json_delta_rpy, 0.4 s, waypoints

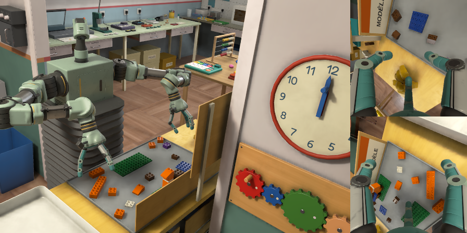R 497 -262 962, 48 -4 -88, -88 7 -48, 142, tips 0 -82 147, 71 41 147, -71 41 147. L 507 256 961, 48 5 -88, -52 -79 -32, 78, tips 0 47 147, 41 -24 147, -41 -24 147. Base. Camera 1359 -930 1723, -55 71 -44, 76 64 8

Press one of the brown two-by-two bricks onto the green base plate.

{"right": {"position": {"x": -0.3, "y": 0.1, "z": 0.3}, "thumb": {"thumb_x": 0.0, "thumb_y": 0.1, "thumb_z": 0.0}}, "left": {"position": {"x": 41.1, "y": -17.7, "z": -10.0}, "rotation": {"roll": 4.2, "pitch": -0.9, "yaw": -4.5}, "grip": 0.45, "thumb": {"thumb_x": 0.0, "thumb_y": -7.8, "thumb_z": 0.0}, "index": {"index_x": -6.9, "index_y": 4.2, "index_z": 0.0}, "middle": {"middle_x": 6.9, "middle_y": 4.2, "middle_z": 0.0}}}
